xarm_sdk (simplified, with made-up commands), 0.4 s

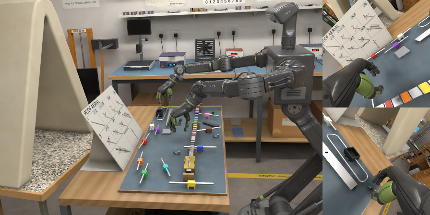R 680 -299 48, 0 1 -100, 93 36 1, 25, tips 15 27 125, 23 66 126, 6 67 125, -10 40 66, -21 39 60. L 538 235 88, 0 -1 -100, -100 -2 0, 35, tips 15 -22 124, 24 -72 126, 6 -72 125, -10 -40 66, -21 -39 59. Base. Camera 384 1707 683, 15 -94 -31, -99 -14 -5
right.set_servo_cartesian([680.3, -299.4, 47.7, 179.6, -0.5, 110.9])
right.set_gripper_position(220)
right.move_thumb(14.7, 27.0, 124.5)
right.move_index(23.3, 66.5, 125.8)
right.move_middle(6.0, 67.1, 125.2)
right.move_ring(-9.7, 40.2, 66.2)
right.move_little(-20.8, 39.3, 59.7)
left.set_servo_cartesian([538.1, 234.7, 88.2, 180.0, -0.9, -89.1])
left.set_gripper_position(312)
left.move_thumb(15.1, -21.5, 124.3)
left.move_index(23.5, -71.8, 125.5)
left.move_middle(6.3, -71.8, 125.1)
left.move_ring(-9.8, -40.1, 66.1)
left.move_little(-21.2, -38.9, 59.5)
base.move(0.0, 0.0, 0.0)

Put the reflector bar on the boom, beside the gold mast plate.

right.set_servo_cartesian([680.3, -299.9, 46.3, 179.5, -0.4, 110.7])
right.set_gripper_position(221)
right.move_thumb(14.7, 26.8, 124.5)
right.move_index(23.3, 66.7, 125.8)
right.move_middle(6.0, 67.2, 125.3)
right.move_ring(-9.8, 40.2, 66.4)
right.move_little(-21.2, 39.3, 59.0)
left.set_servo_cartesian([576.3, 120.6, 72.0, 180.0, -0.4, -87.7])
left.set_gripper_position(319)
left.move_thumb(15.0, -21.7, 124.6)
left.move_index(23.6, -72.0, 125.6)
left.move_middle(6.3, -71.9, 125.2)
left.move_ring(-9.7, -40.2, 66.6)
left.move_little(-20.6, -38.9, 59.5)
base.move(-0.1, -0.1, 0.0)
